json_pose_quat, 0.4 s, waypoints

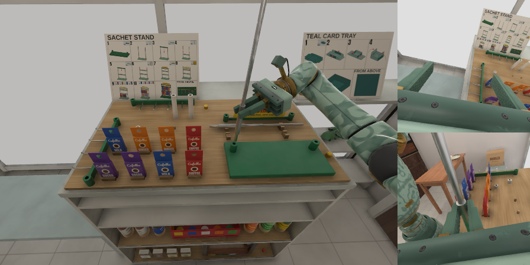R 551 -175 190, -24 93 -29, 97 25 0, 15. L 466 403 390, 84 1 -54, -4 -100 -8, 110. Base. Head -7 42. Camera 164 -10 482, 73 -9 -68, -12 -99 0
{"right": {"position": [0.551, -0.175, 0.190], "rotation": [0.470, -0.493, -0.634, -0.365], "gripper": 0.015}, "left": {"position": [0.466, 0.403, 0.390], "rotation": [0.027, -0.876, 0.035, -0.480], "gripper": 0.110}, "base": [0.000, 0.000, 0.000], "head": [-0.125, 0.741]}

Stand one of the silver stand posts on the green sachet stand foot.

{"right": {"position": [0.551, -0.172, 0.170], "rotation": [0.465, -0.497, -0.638, -0.361], "gripper": 0.000}, "left": {"position": [0.465, 0.403, 0.390]}}
